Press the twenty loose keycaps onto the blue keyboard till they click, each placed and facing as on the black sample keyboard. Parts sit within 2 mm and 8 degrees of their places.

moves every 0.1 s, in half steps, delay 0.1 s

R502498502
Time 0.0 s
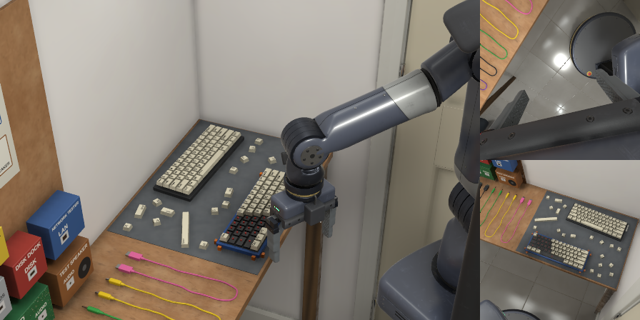C536 R529751527501600500584499555110e603659547

B501504500
B504514500
B507528500
B511541500
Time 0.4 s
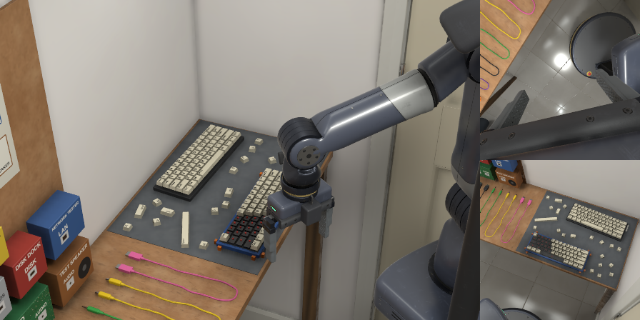C536 R526751526500600500584500555110e600659546

B514551500
B515556500
B515558499
B515557499
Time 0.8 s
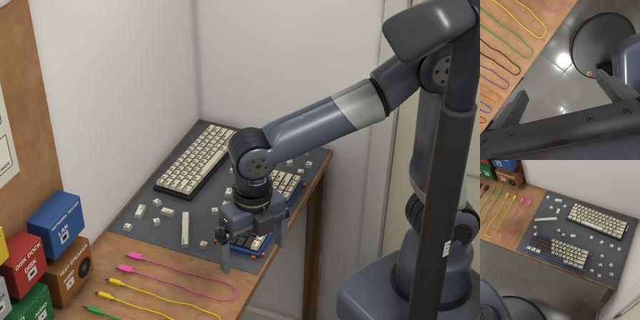C536 R503751518501600500584499555110e580659539

B514550500
B511542500
B508530500
B505518500
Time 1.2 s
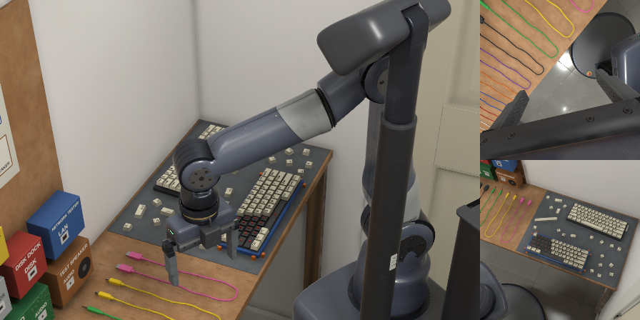C536 R482751512501600500584499555110e558659532

hold
hold
hold
hold
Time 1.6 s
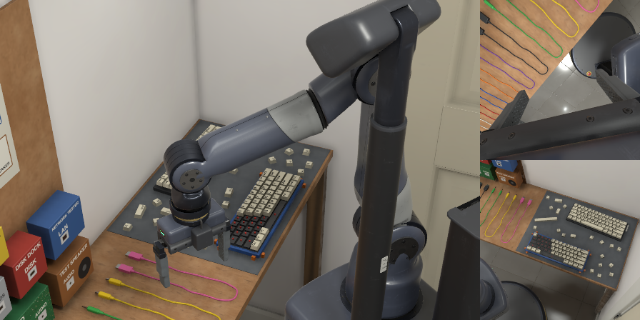C536 R480751511501600500584499555110e554659531

hold
hold
hold
R506506529500500502460
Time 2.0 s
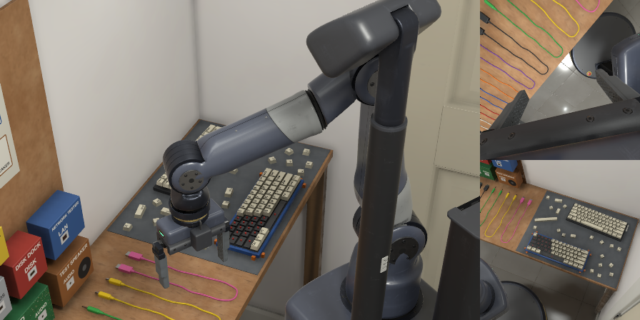C536 R480751511501600500584499555110e554659531

R510514561500500502460
R515524595500500502460
R518530619502500502460
R520534633504498501460
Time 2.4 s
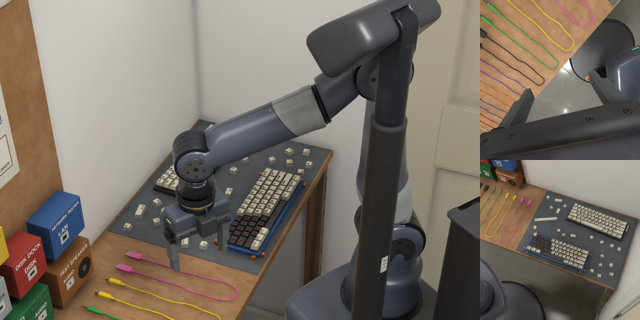C536 R482755526500600500584500555086e556659533

R520534635504498503460
R520534633504500503460
R520534633504500501465
R520536635504500501500
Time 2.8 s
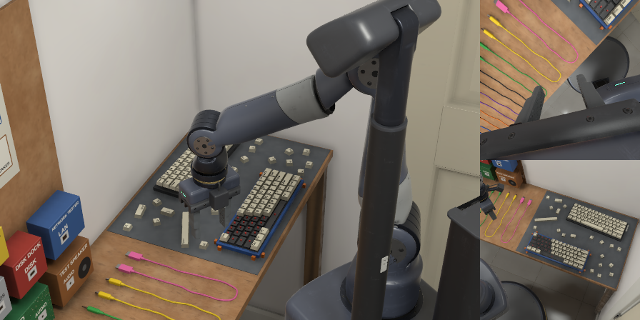C536 R485763554498600502583501555050e556659537

R520536633504498501500
R522536634506498501500
R520534633
R519534631504500501500
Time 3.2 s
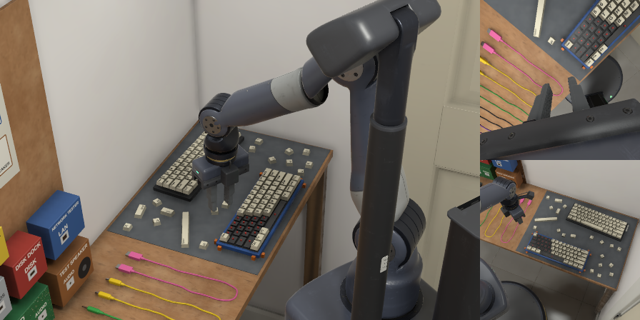C536 R489771582497600504583500556028e550661546

R520534633504500503500
R520536635
R520536635506498501500
R519536631
